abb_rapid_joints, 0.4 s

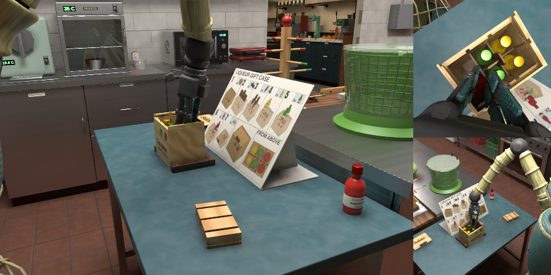R joints 144 22 8 117 -18 -32 -88, 647 -231 135, -3 23 -97, 99 13 0, 22. Torso joints 644. Base. Camera -126 -859 417, 77 55 -32, 57 -82 -2
MoveAbsJ [143.7,21.9,8.0,116.8,-17.6,-31.5,-88.0], vmax, fine, tool0;
g_MoveTo 21.6;
Set_torso [643.5];
Set_base [0.0,0.0,0.0];

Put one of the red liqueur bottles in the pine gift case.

MoveAbsJ [143.5,22.0,8.1,116.5,-17.5,-32.2,-88.0], vmax, fine, tool0;
g_MoveTo 36.6;
